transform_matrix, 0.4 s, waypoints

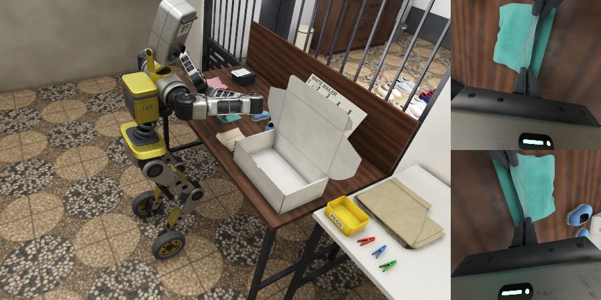R 386 -3 819, 50 15 -85, 86 -2 51, 2. L 388 104 818, 49 -17 -85, -86 2 -50, 3. Base. Camera -437 -1236 1824, 44 63 -64, 86 -51 8
right matrix: -0.059 0.863 0.502 0.386 0.989 -0.018 0.147 -0.003 0.136 0.505 -0.852 0.819; gripper: 0.002
left matrix: -0.101 -0.864 0.493 0.388 -0.986 0.021 -0.166 0.104 0.133 -0.503 -0.854 0.818; gripper: 0.003
base: 0.000 0.000 0.000

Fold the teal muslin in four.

right matrix: -0.075 0.762 0.643 0.355 0.991 -0.017 0.136 -0.003 0.115 0.647 -0.753 0.805; gripper: 0.000
left matrix: -0.123 -0.764 0.634 0.358 -0.985 0.017 -0.170 0.105 0.119 -0.645 -0.755 0.804; gripper: 0.000
